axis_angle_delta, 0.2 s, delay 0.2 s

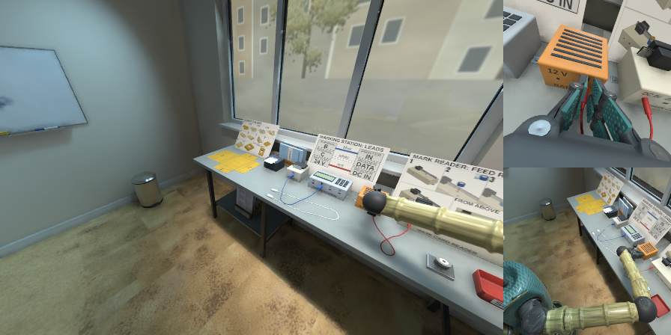R 945 -273 67, 74 -31 -59, -38 -92 0, 11. Base. Camera 133 36 623, 81 35 -48, 39 -92 0

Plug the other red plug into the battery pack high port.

position: 0.6 -0.4 0.0; rotation: -0.35 -0.92 -0.17 1.0; gripper: 0.0
base: 0.0 0.0 0.0
